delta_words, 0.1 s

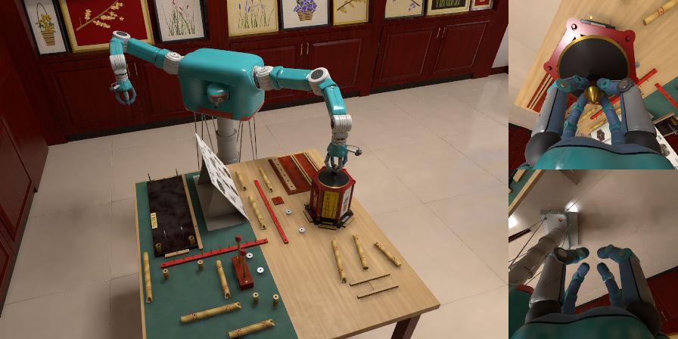R -677 845 1753, 0 100 0, -44 0 90, 21, tips 0 -17 123, 17 0 123, 0 17 123, -17 0 123. L 330 925 1259, 0 100 0, 21 0 -98, 21, tips 0 17 123, 17 0 123, 0 -18 123, -18 0 123. Base. Camera 1178, -1 59 80, 100 2 0

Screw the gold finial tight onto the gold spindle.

R left 1 open 1t500500500i500500499m500500500r500500500 L left 2 up 1 away 1 cw 30 close 15t500486493i482500490m499520489r520500489 B500500500
